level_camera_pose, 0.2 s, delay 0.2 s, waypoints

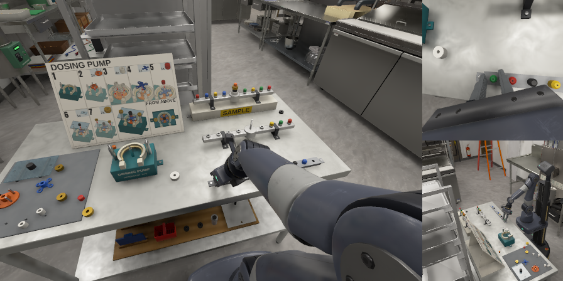R 34 514 368, -27 88 39, 83 1 55, 28. Base. Camera 543, 0 69 73, 100 0 0
R508629342473588539583501555028 B500500500

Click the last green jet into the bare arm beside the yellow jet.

R508629342473588539583501555000
